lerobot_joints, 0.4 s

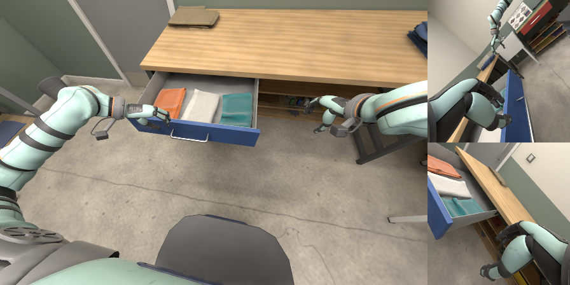R joints 90 86 -77 131 72 -62 82, 516 -203 878, 8 3 -100, 95 29 9, 53, tips 13 6 104, 18 72 105, 3 72 105. L joints 14 70 4 119 124 -66 -24, 449 264 845, 14 -28 -95, -40 86 -31, 23, tips 13 -21 104, 18 -57 105, 4 -57 105. Torso joints 142. Base. Head 12 46. Camera 205 17 1231, 47 14 -87, 19 -98 -5
{"right_j1.pos": 90.3, "right_j2.pos": 86.1, "right_j3.pos": -76.9, "right_j4.pos": 130.8, "right_j5.pos": 71.5, "right_j6.pos": -62.4, "right_j7.pos": 81.7, "right_grip.pos": 66, "right_thumb_x.pos": 12.7, "right_thumb_y.pos": 6.4, "right_thumb_z.pos": 104.5, "right_index_x.pos": 17.8, "right_index_y.pos": 72.2, "right_index_z.pos": 105.4, "right_middle_x.pos": 3.2, "right_middle_y.pos": 72.5, "right_middle_z.pos": 105.1, "left_j1.pos": 13.9, "left_j2.pos": 70.1, "left_j3.pos": 4.0, "left_j4.pos": 119.2, "left_j5.pos": 124.2, "left_j6.pos": -66.4, "left_j7.pos": -23.7, "left_grip.pos": 29, "left_thumb_x.pos": 12.6, "left_thumb_y.pos": -21.4, "left_thumb_z.pos": 104.3, "left_index_x.pos": 17.5, "left_index_y.pos": -57.3, "left_index_z.pos": 105.5, "left_middle_x.pos": 3.5, "left_middle_y.pos": -57.5, "left_middle_z.pos": 105.0, "t1.pos": 141.7, "forward.pos": 0.0, "left.pos": 0.0, "turn_left.pos": 0.0, "pan.pos": 11.5, "tilt.pos": 45.8}

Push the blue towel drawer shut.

{"right_j1.pos": 90.3, "right_j2.pos": 86.1, "right_j3.pos": -76.9, "right_j4.pos": 130.8, "right_j5.pos": 71.5, "right_j6.pos": -62.5, "right_j7.pos": 81.7, "right_grip.pos": 66, "right_thumb_x.pos": 12.8, "right_thumb_y.pos": 6.1, "right_thumb_z.pos": 104.5, "right_index_x.pos": 17.8, "right_index_y.pos": 72.0, "right_index_z.pos": 105.3, "right_middle_x.pos": 3.2, "right_middle_y.pos": 72.7, "right_middle_z.pos": 105.2, "left_j1.pos": 7.7, "left_j2.pos": 66.6, "left_j3.pos": 5.2, "left_j4.pos": 125.0, "left_j5.pos": 108.4, "left_j6.pos": -55.3, "left_j7.pos": -15.7, "left_grip.pos": 35, "left_thumb_x.pos": 12.7, "left_thumb_y.pos": -19.8, "left_thumb_z.pos": 104.4, "left_index_x.pos": 17.5, "left_index_y.pos": -58.8, "left_index_z.pos": 105.5, "left_middle_x.pos": 3.5, "left_middle_y.pos": -59.0, "left_middle_z.pos": 105.0, "t1.pos": 141.6, "forward.pos": 0.0, "left.pos": 0.0, "turn_left.pos": 0.0, "pan.pos": 11.5, "tilt.pos": 45.8}
